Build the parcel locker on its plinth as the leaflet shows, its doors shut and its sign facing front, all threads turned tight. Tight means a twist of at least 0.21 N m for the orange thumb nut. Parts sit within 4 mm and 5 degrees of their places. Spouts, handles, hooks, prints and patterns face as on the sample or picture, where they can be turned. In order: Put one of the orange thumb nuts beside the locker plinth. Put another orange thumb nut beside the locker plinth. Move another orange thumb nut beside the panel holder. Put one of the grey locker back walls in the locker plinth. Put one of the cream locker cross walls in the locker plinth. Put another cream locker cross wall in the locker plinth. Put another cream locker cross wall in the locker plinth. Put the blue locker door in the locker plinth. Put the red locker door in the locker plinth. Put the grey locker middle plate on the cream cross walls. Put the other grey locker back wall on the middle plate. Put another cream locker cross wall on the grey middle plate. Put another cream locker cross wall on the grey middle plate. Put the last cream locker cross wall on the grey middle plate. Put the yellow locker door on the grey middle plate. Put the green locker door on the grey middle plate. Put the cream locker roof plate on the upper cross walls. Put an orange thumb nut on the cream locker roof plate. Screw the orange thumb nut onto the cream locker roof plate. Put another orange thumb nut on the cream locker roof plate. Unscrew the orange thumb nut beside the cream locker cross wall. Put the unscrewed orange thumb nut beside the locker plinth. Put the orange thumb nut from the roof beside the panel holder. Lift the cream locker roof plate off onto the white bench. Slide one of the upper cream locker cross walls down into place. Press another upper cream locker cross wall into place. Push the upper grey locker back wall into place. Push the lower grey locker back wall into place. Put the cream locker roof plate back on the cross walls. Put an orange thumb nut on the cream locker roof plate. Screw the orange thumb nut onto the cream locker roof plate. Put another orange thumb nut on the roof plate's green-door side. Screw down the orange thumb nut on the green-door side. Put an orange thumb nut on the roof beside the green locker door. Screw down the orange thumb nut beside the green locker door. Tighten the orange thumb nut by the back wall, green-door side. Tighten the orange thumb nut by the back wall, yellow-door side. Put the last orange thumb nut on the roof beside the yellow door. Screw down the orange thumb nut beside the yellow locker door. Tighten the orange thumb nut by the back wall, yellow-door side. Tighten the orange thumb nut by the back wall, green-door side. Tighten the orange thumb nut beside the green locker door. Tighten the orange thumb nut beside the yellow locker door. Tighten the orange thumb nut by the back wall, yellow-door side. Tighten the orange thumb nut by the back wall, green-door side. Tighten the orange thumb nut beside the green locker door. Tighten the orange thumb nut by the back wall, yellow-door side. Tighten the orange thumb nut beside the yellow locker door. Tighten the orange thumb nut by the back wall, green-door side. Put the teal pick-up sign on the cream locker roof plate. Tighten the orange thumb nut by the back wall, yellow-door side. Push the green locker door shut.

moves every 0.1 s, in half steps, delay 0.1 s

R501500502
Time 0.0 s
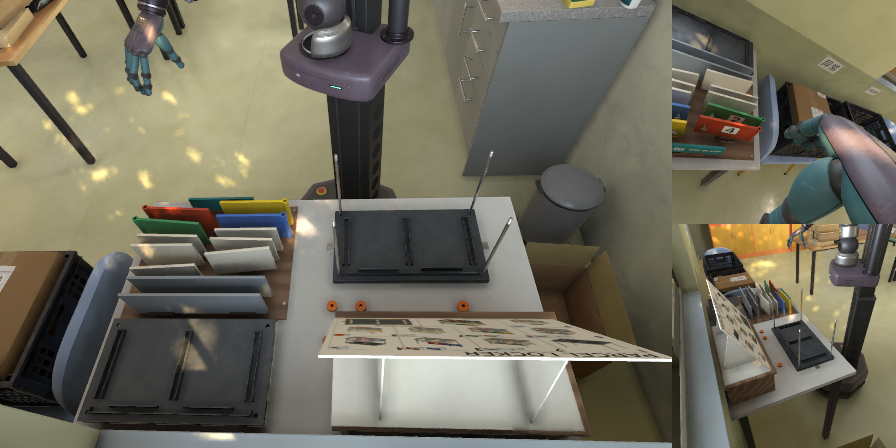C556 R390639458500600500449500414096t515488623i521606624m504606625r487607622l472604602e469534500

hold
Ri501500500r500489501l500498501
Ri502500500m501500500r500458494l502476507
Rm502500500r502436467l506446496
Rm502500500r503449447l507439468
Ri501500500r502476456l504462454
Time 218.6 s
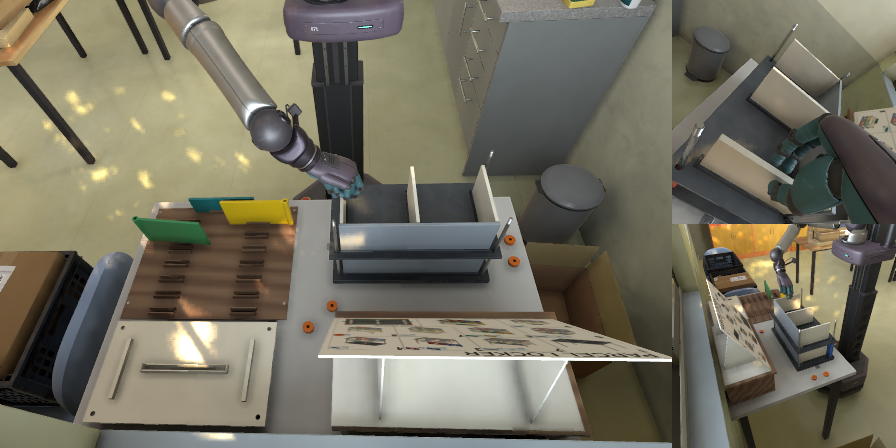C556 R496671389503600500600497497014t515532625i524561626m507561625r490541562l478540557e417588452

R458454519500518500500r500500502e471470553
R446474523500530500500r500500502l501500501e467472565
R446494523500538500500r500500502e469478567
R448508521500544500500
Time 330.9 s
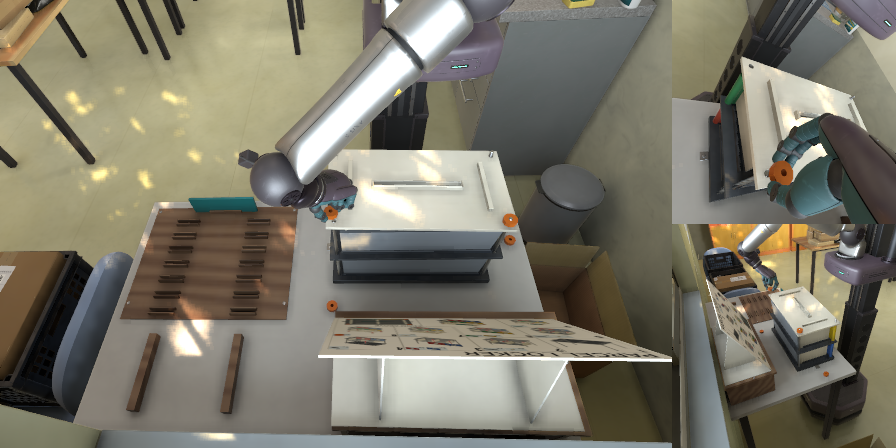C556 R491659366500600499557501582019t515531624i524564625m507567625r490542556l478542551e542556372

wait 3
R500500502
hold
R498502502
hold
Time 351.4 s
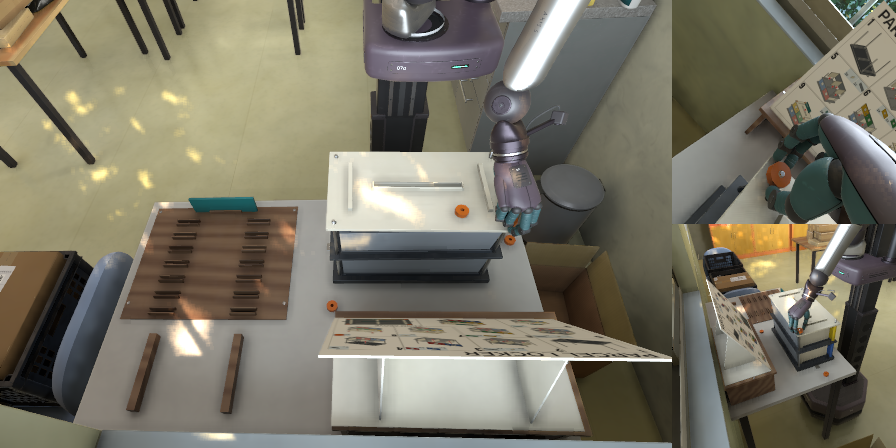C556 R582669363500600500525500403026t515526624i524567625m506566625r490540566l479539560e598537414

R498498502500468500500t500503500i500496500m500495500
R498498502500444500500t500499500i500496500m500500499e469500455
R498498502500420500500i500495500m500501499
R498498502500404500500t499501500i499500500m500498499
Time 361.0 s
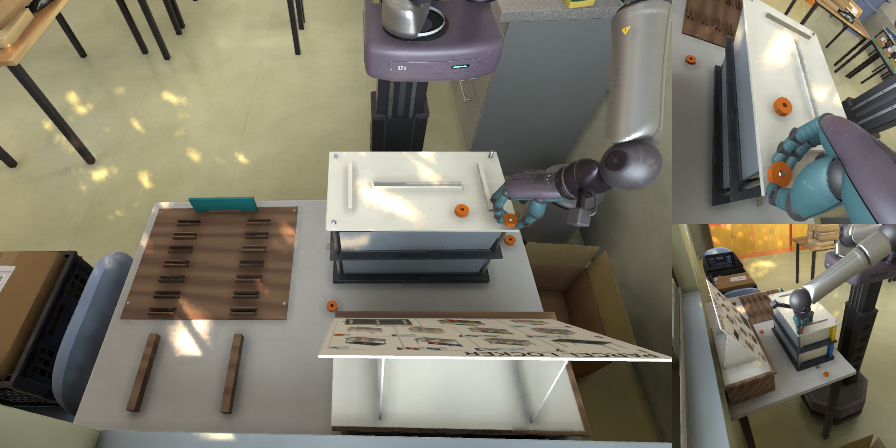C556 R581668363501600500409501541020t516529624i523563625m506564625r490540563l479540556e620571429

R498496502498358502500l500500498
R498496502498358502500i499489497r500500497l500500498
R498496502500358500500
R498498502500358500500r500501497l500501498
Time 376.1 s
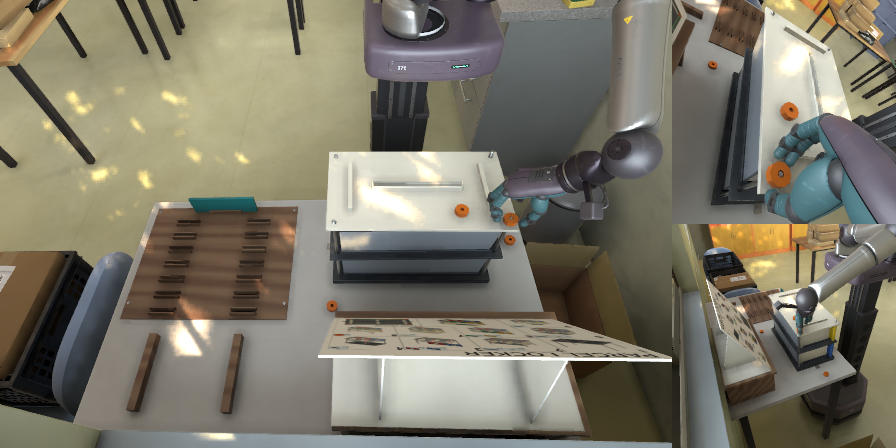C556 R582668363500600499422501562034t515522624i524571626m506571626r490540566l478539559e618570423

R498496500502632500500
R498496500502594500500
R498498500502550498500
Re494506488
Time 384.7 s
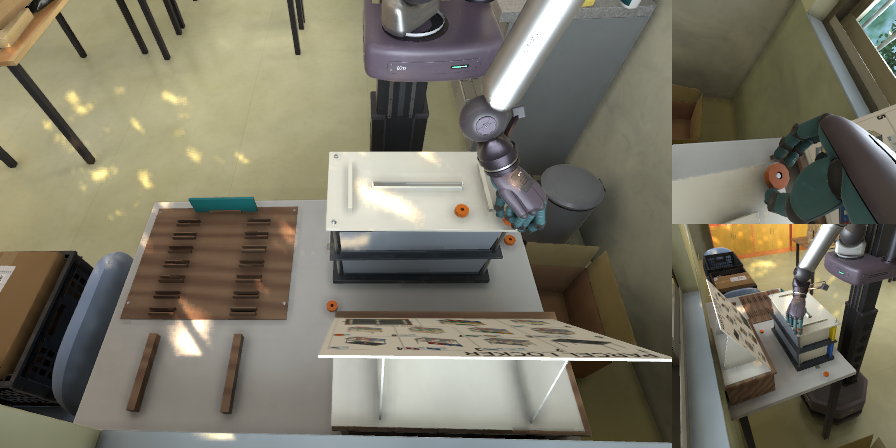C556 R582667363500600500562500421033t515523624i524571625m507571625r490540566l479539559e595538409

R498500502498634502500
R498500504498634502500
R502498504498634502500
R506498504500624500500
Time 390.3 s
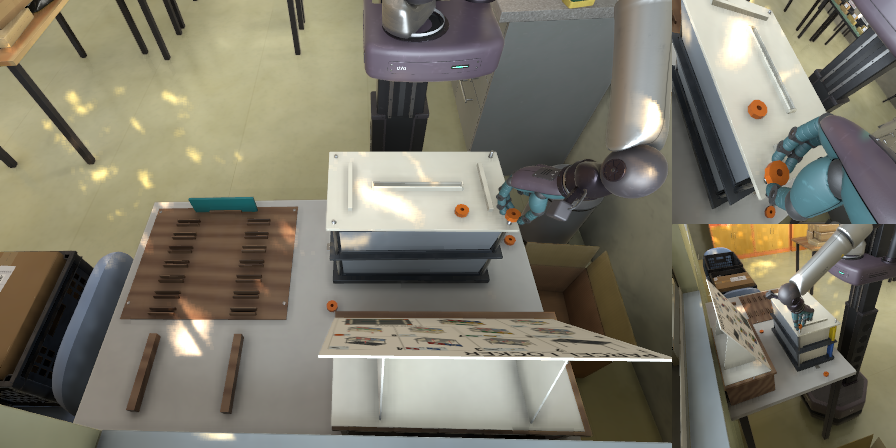C556 R582663363500600500442500581019t516529624i524564626m506562624r490543556l478542551e607556410

R498498502500500500500
Rt502514496
hold
hold
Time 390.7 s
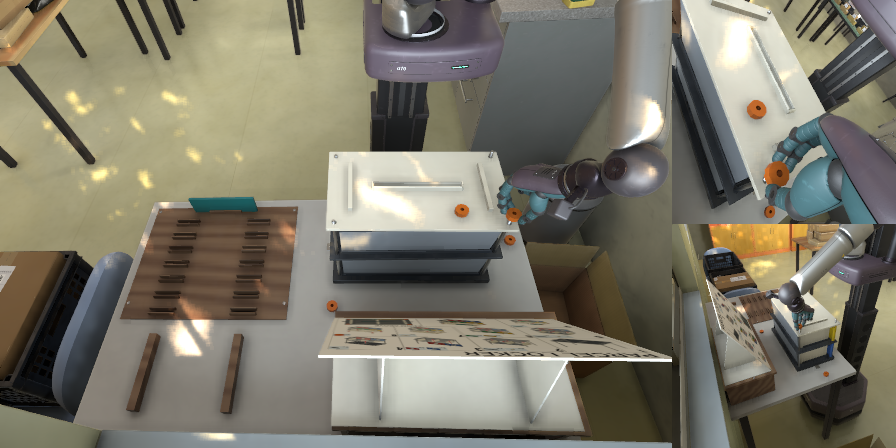C556 R582663363500600500442500581020t516528625i524564625m506561624r490543556l478542551e607556410

hold
hold
R498486504
R498466504
R502450504500502500500
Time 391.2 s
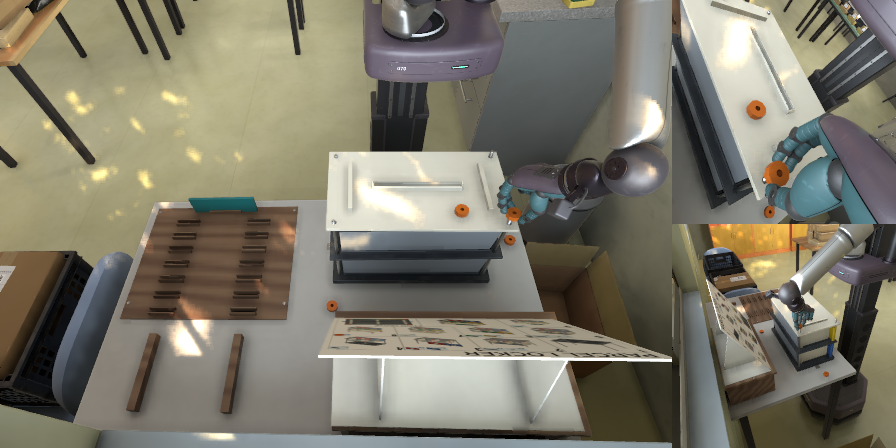C556 R582662363500600500442500581020t516528625i524564625m506561624r490543556l478542551e607556411

R508444504500508500500
R514456504500520500500t500514496i499492498
R516474504500532500500
R518490504500544500500
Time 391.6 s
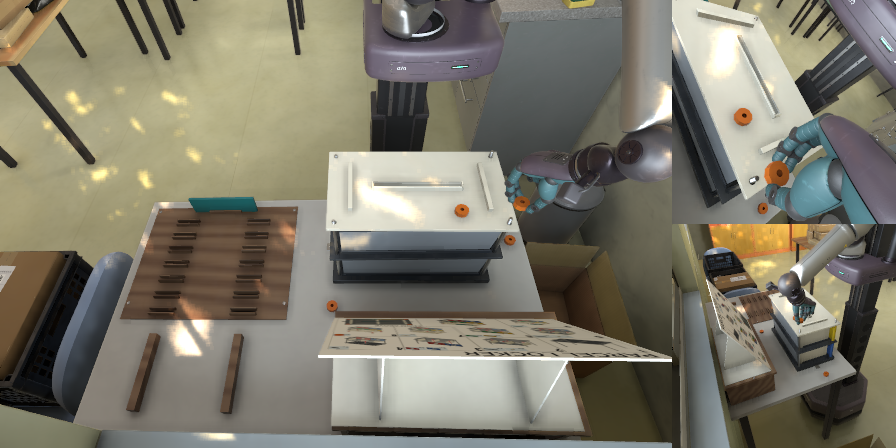C556 R584653364500600500449500586020t516528624i524564625m506561624r490543556l478542551e606550412

R518500504500548500500
R520504504500550500500
R522508504500550500500
R524510506500552498500
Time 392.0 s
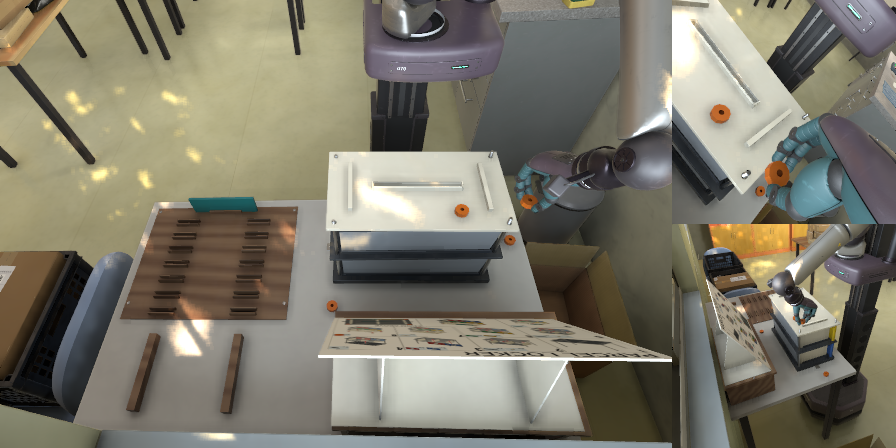C556 R587654364499600500476500597020t515528624i524564625m506562624r490543556l478542551e604551409

R524512506500552498500
R522512506500550498500
R522514506500550500500
R522516506500550500500
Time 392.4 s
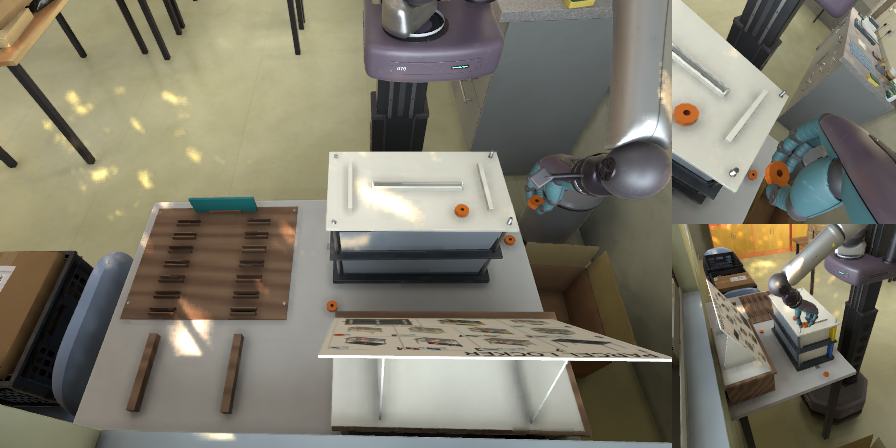C556 R592656365500600500505500600020t515528624i524564625m506562624r490543556l478542551e602552406

R522520506498550500500
R522522506498550500500
R522522506500550498500
R522524506500552498500
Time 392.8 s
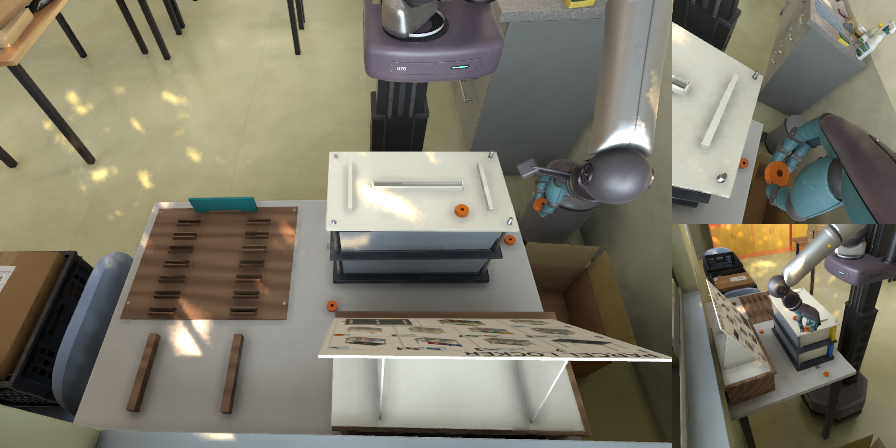C556 R595659365499600500531500595020t515528624i524564625m506562624r490543556l478542551e602553405

R520524506500552498500
R518526506498552500500
R518526506500550500500
R518528506500550500500
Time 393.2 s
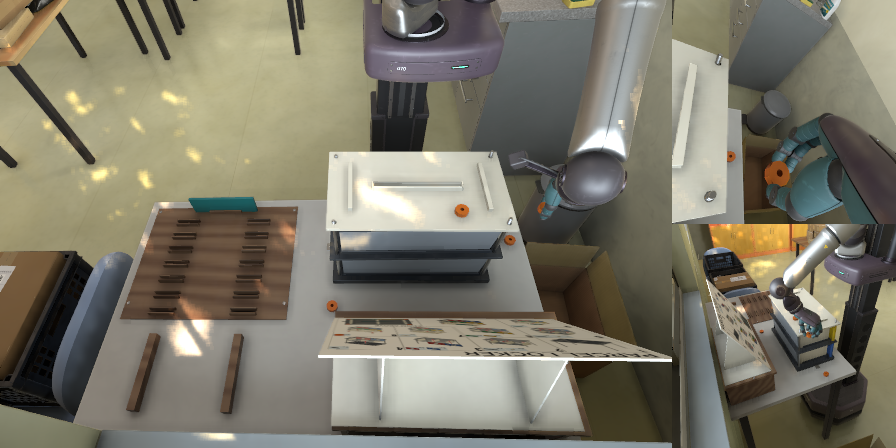C556 R599664366500600500558500582020t515528624i524564625m506562624r490543556l478542551e601553404

R516526506500550500500
R514526506498550500500
R514526506498550500500
R514526506498550498500e506504504
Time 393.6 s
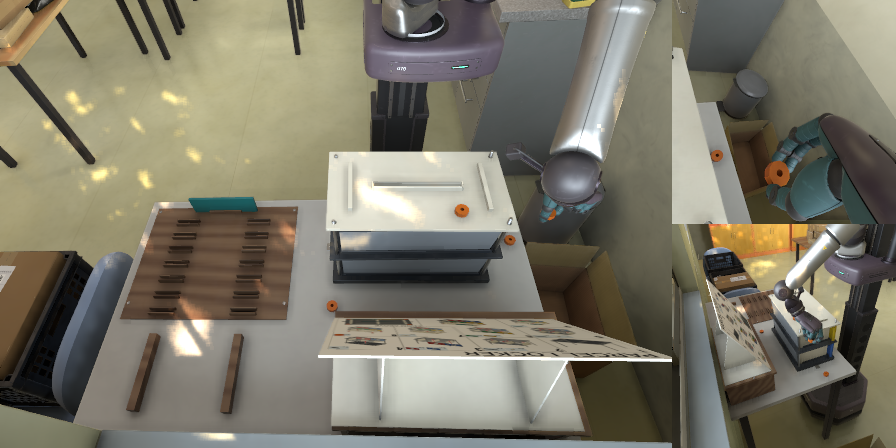C556 R603669367499600500581500558020t515528624i524564625m506562624r490543556l478542551e601553403

R514526506500550498500
R512528506500550500500
R512528506500550500500
R508522504498540500500
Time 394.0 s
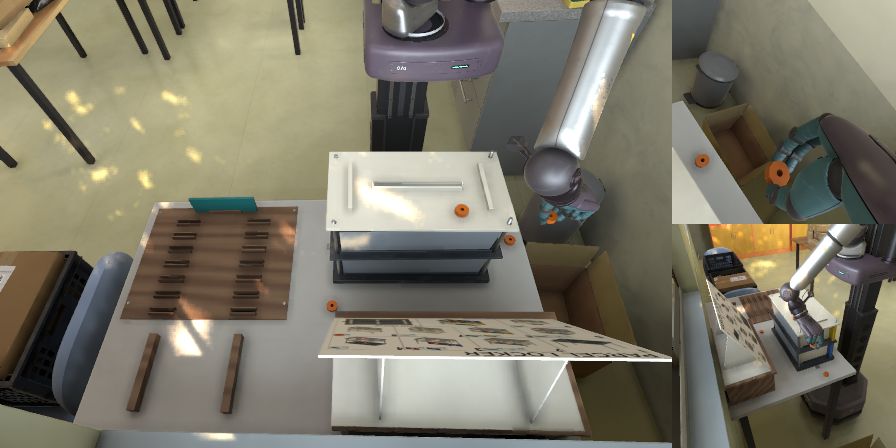C556 R605674367500600500593500536020t515528624i524564625m506562624r490543556l478542551e602554404

R504512504498524500500
hold
hold
hold
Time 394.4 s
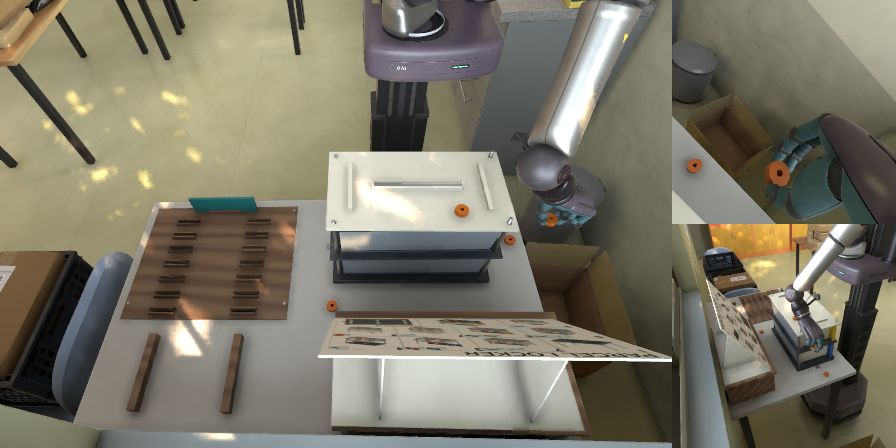C556 R606676367500600500598500522020t515528624i524564625m506562624r490543556l478542551e602553404

R502508502500516500500
R506518504500534500500
R508526506500546500500
R508528508500550500500
R508528506500550500500e512510510
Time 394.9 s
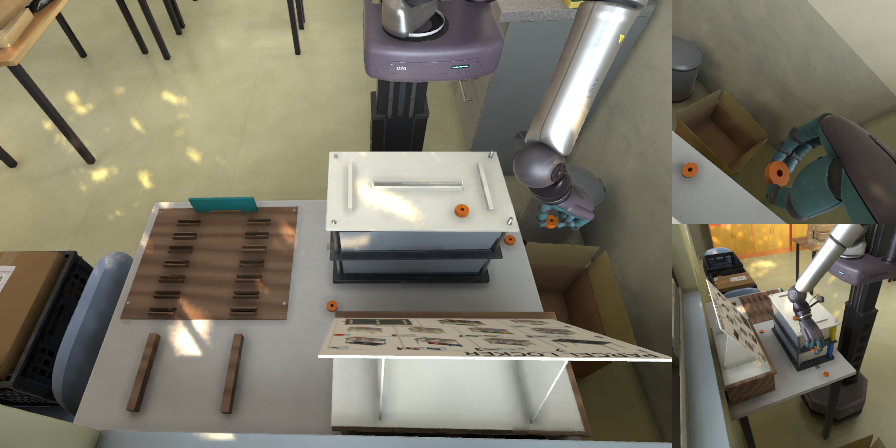C556 R607679368500600500600500504020t515528624i524564625m506562624r490543556l478542551e602554405

R508528506500552500500
R508528506498552500500
R508528506498550500500
R506530506498550500500
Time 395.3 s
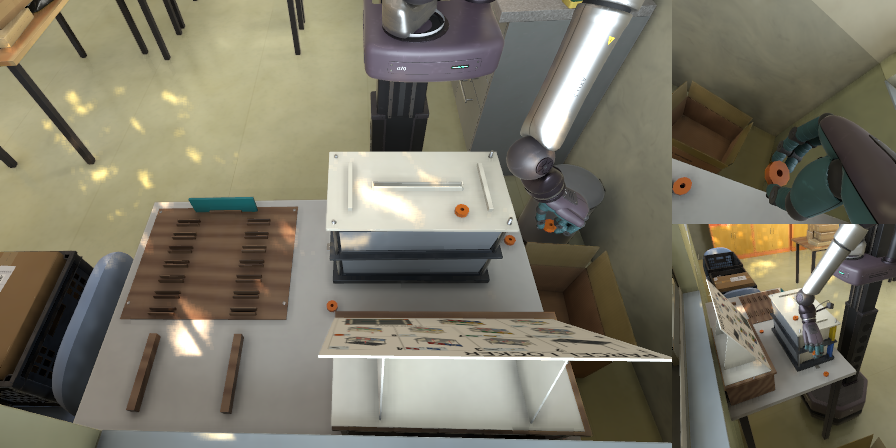C556 R609684368500600500596500474020t515528624i524564625m506562624r490543556l478542551e605556407

R506530506500550500500
R506530506500550500500e528522526
R506530506500550500500
R504528506498550500500t502513497
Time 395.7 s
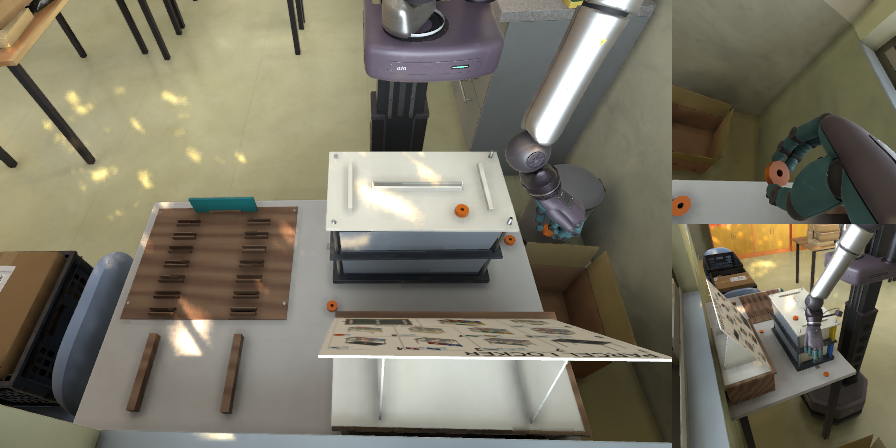C556 R610690369500600501585501447020t515528624i524564625m506562624r490543556l478542551e608559410

R502530506498552500500
R502530506498552500500
R500530506498552500500
R500532506500550500500t502514496m499495498e533536549
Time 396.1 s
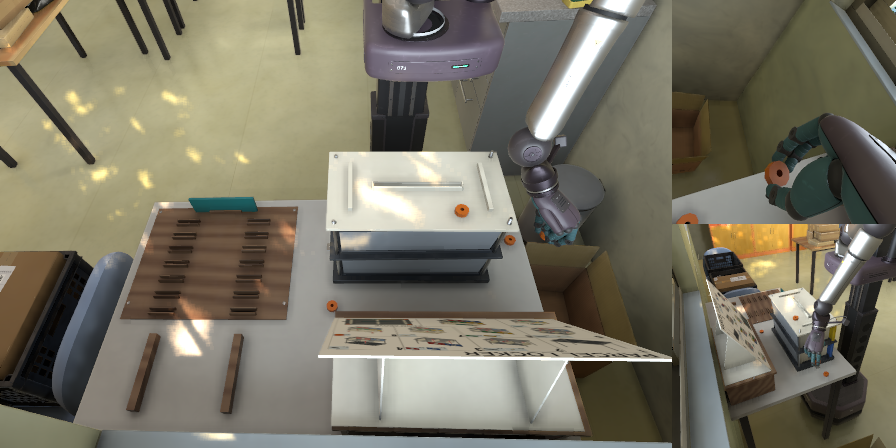C556 R611695370500600500565500424020t516528625i524564625m506562624r490543556l478542551e613563416

R498536508500550500500e533542551
R494544508500550500500
R492550508498550500500
R488554508498550500500
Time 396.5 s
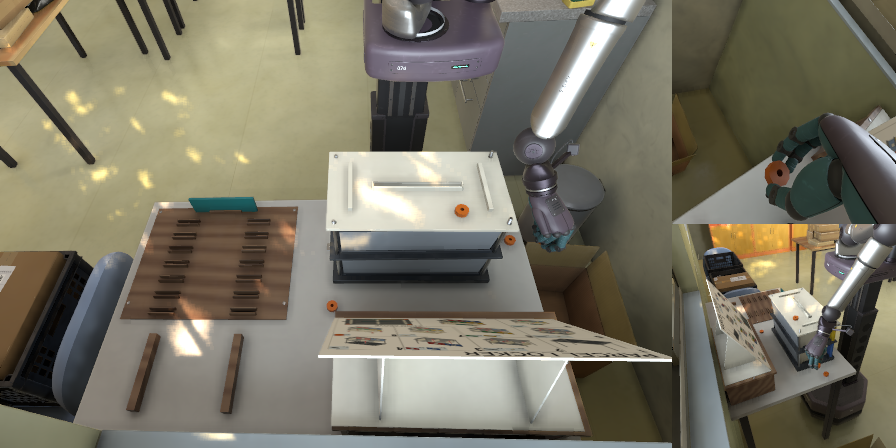C556 R611702371500600501541500409019t516529624i524564626m505561624r490543556l478542551e618571424

R486556508498550500500
R484556508500552500500
R482556508500550500500t501514496
R482558508500548500500
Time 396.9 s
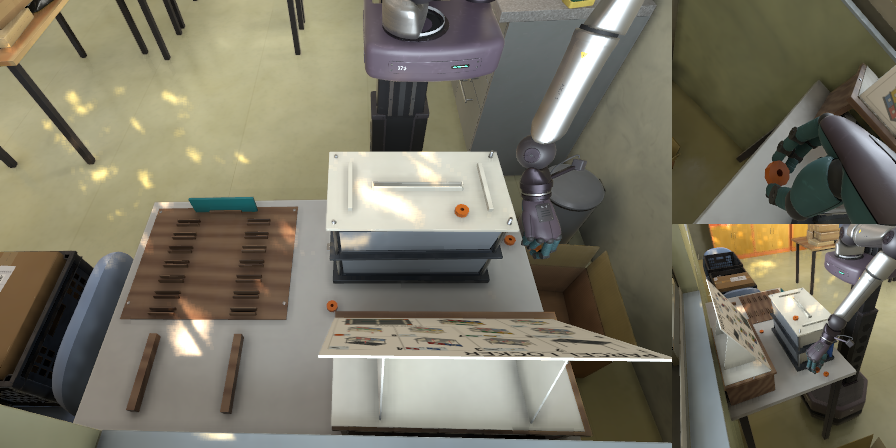C556 R609710371500600500516500401019t516529624i524564626m505561624r490543556l478542551e622579430

R484562508500544500500t501513497
R488566506500530500500
R494566504
R496554502
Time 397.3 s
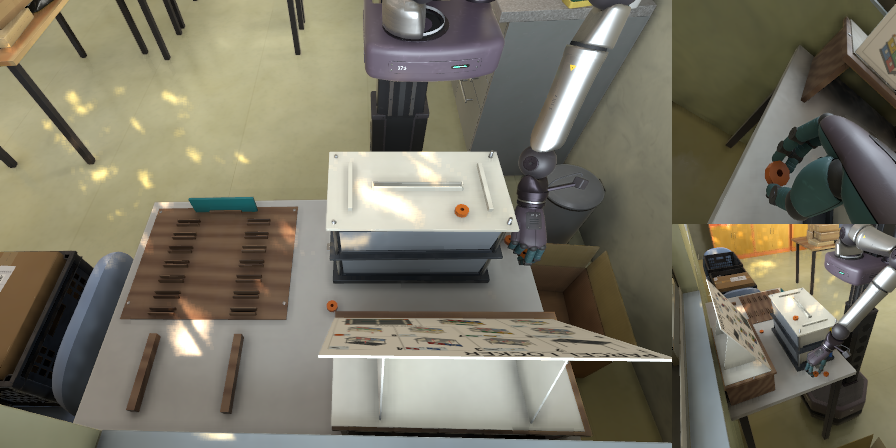C556 R607722372500600500489500401020t515529625i524564626m505561624r490543556l478542551e624596440

R496540502
R498522502
hold
hold
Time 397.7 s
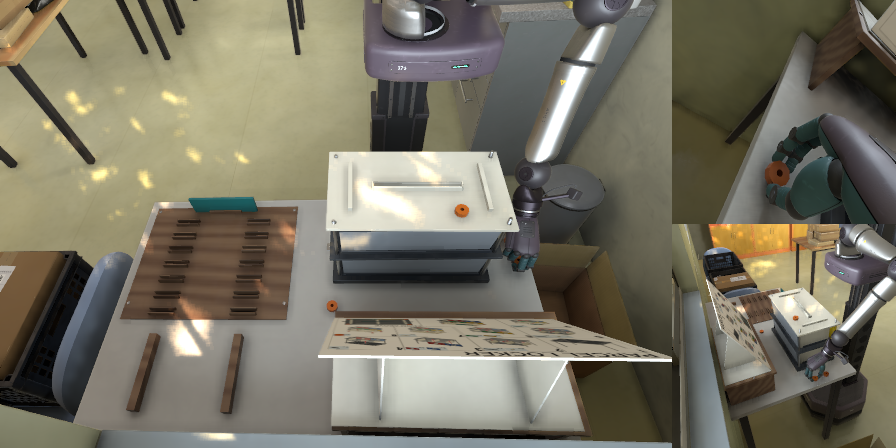C556 R606729373500600500488500401020t515529625i524564626m505561624r490543556l478542551e623601442

R498498500
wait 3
Rt501510497i499494498m500496498
Rt500503499i500498499m500499499
Rt500499500i500501500m500501500
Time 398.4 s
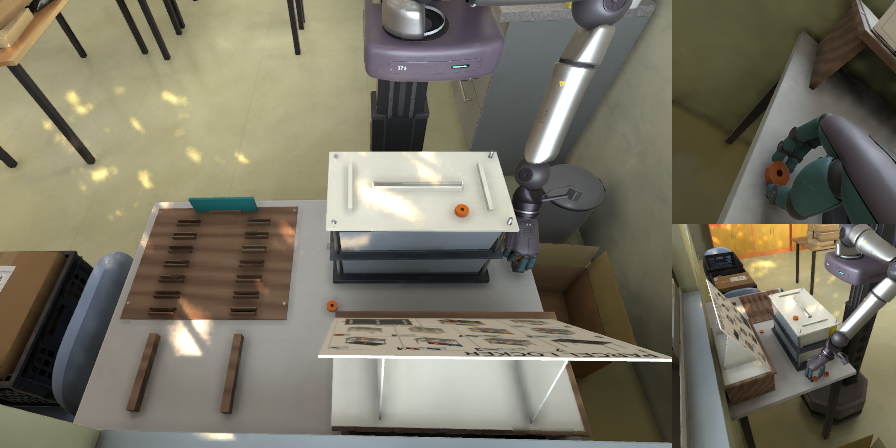C556 R606729373500600500488500401020t515528625i524564625m505561624r490543556l478542551e623601442

Rt500497500i500504500m500503500
Rt500495500i500505500m500505500
Rt500495500i500505500m500507501r500499504l501498503
Rt500497500l500499503
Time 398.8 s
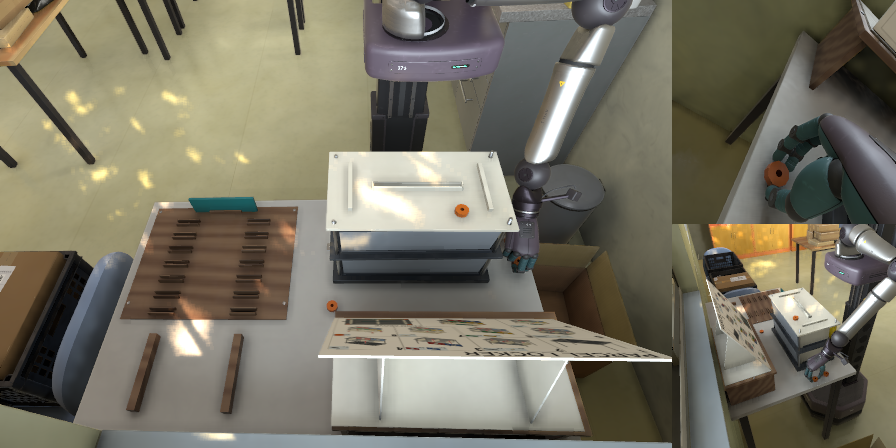C556 R606729373500600500488500401028t515524625i524569625m505565624r490543556l478542551e623601442

Rt500499500m501503501r500498507l501498505
R498496502t500501500m501501500r500499504l500499503
R498474500
R498446500i500499500r500500502l500500502
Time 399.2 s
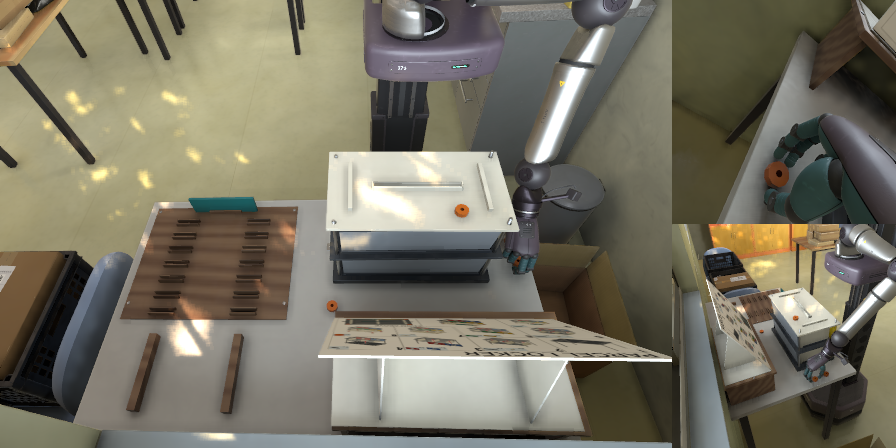C556 R606729373500600500488500401033t515523625i524571625m506570625r490541562l478540556e624600441

R500416498500498500500r500500502
R500396496500494500500r500500502
R502382492500486500500r500500502l500500502e496378482
R504372488500480500500r500500502e484366472
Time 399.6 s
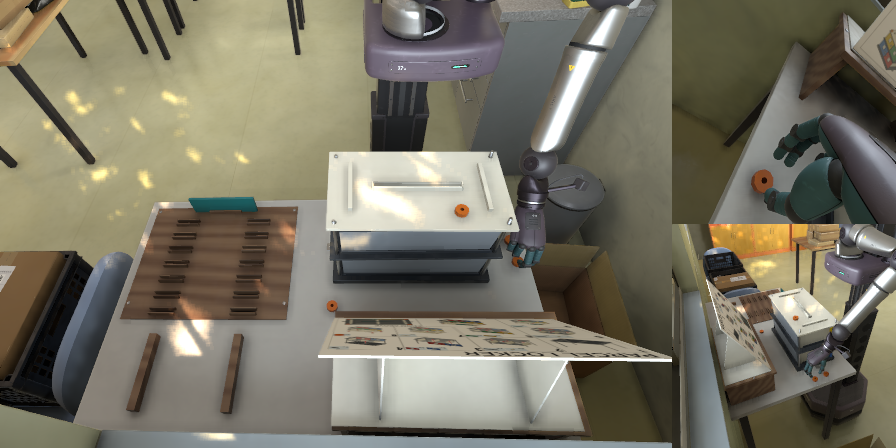C556 R607715372500600500490500400032t515523625i524570625m506570625r490540564l478540558e624584438

R502366484500474500500
R498364482500474500500l501499501
R488362482500476500500
R476364482500480500500
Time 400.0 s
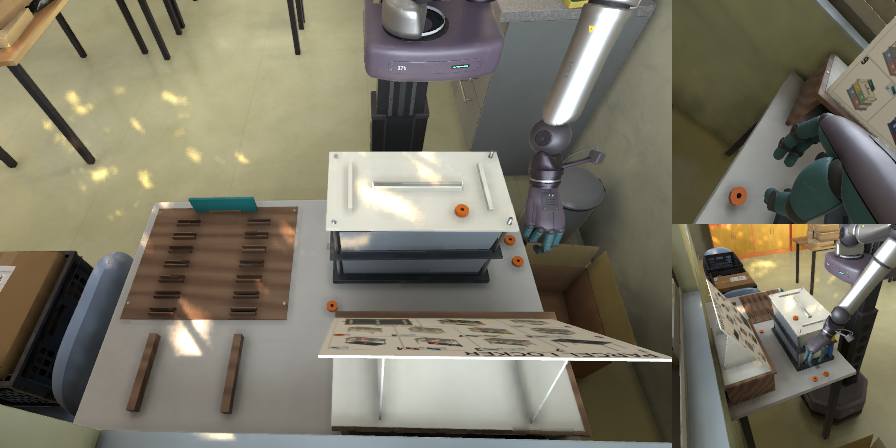C556 R607693369500600500504500400032t515523625i524570625m506570625r490540566l478539560e618559432

R456370481500482500500
R436380483500482500500
R414396483500482500500
R396412484500482500500
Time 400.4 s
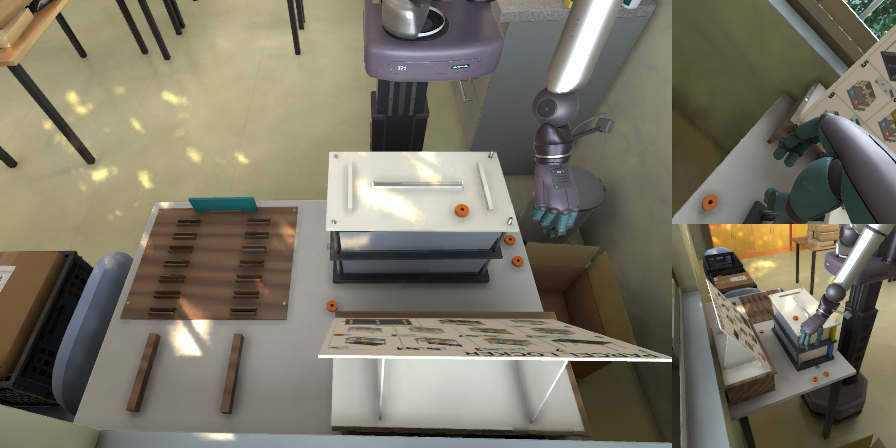C556 R600671366500600500515500401032t515523625i524570625m506570625r490540566l479539560e603537425

R382428488500484500500e389420438
R376442492500484500500e389434442
R374458504500486500500e397450446
R378472516500488500500e409466448
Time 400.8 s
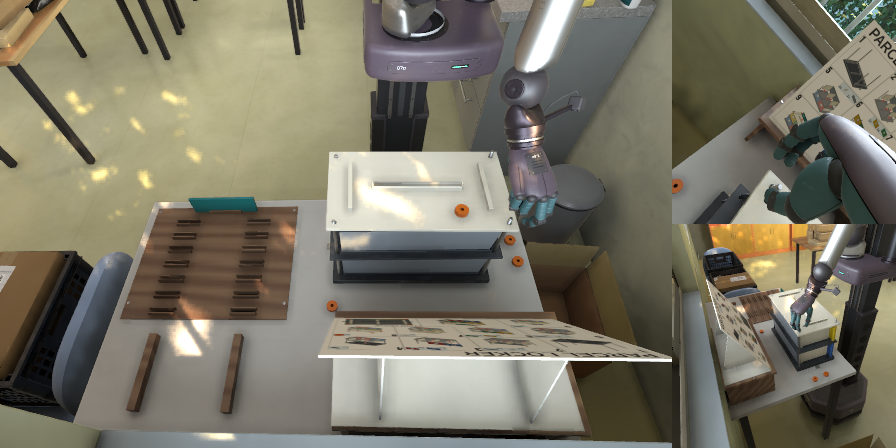C556 R581659363500600500525500403032t515523625i524570625m506570625r490540566l479539560e585524415

R385488530500490500500e429484451
R397502538500492500500e451502449
R425520535e479526448
R454532523e501540450
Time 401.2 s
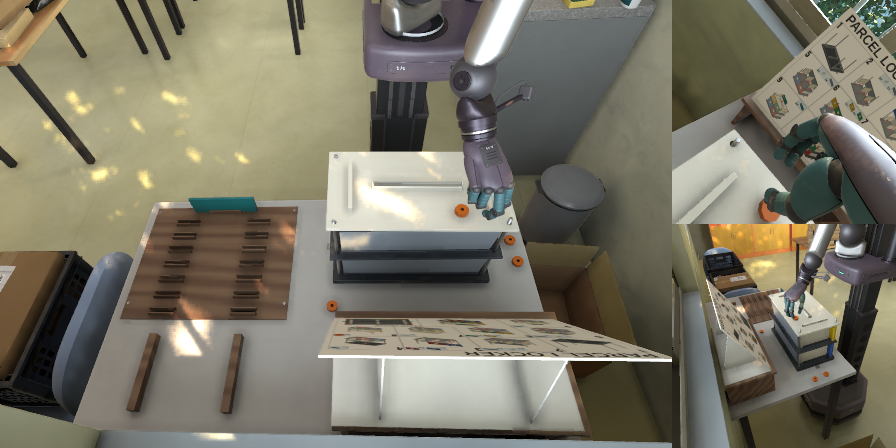C556 R562657368500600500530500405032t515523625i524570625m506570625r490540566l479539560e575524406

R478528512e509536464
Re506522480
hold
R498500502
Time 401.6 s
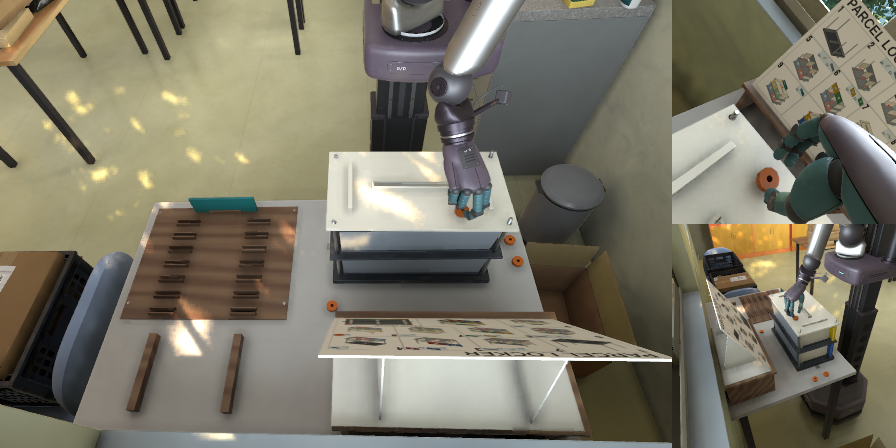C556 R558662370500600500531500405032t515523625i524570625m506570625r490540566l479539560e576528402

hold
hold
hold
R500512502500498498500
R500524502
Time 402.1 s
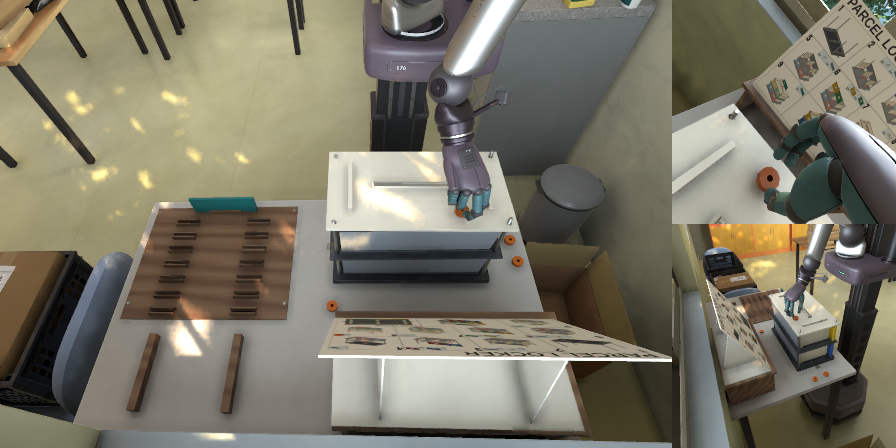C556 R558662370500600500531500405032t515523625i524570625m506570625r490540566l479539560e576528401

R500534502
R500532502
R500522504
hold
